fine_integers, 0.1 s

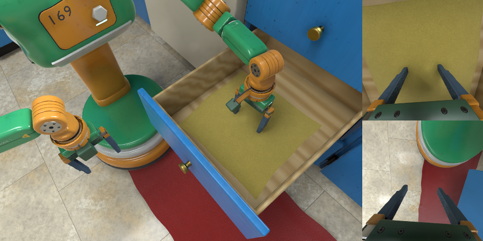R 255 -146 391, 0 0 -100, 0 100 0, 80. L 401 254 338, 0 0 -100, -100 -5 0, 80. Camera 573 -64 931, -44 24 -87, 61 79 -9
25488,-14642,39115,-2,-31371,-49,8000,40073,25450,33807,-22784,21584,-39,8000

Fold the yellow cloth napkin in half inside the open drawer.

25488,-14658,39110,-3,-31372,-49,8000,40046,25440,33454,-22792,21586,-46,8000
